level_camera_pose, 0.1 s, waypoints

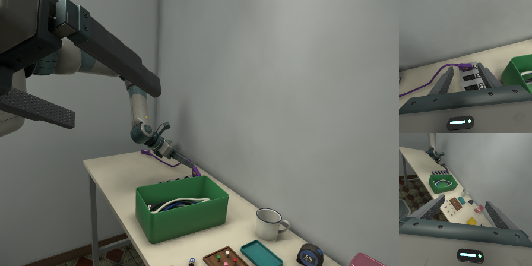R -113 76 342, 45 48 76, 87 -43 -25, 128. L -22 498 1146, 70 58 41, 48 4 -88, 75. Camera 627, 2 30 95, 100 -8 0
R472519335545548576587457475128 L494625537570558541548504412075

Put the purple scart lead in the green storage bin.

R472519335545547576587457475128 L502640543570557543551502414075
